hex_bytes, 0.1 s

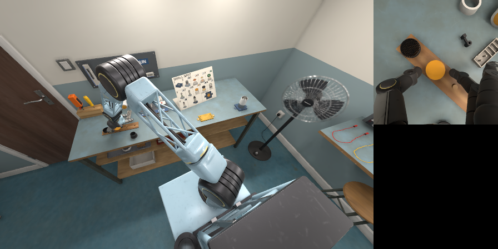R -567 817 612, -37 89 27, 58 0 81, 66, tips 0 -46 176, 30 119 162, 0 43 178, -30 123 158. Base. Camera 857, 0 79 62, 100 0 0

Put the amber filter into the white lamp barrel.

80180A81F800800800910800800800800800800800800800800800800800800800
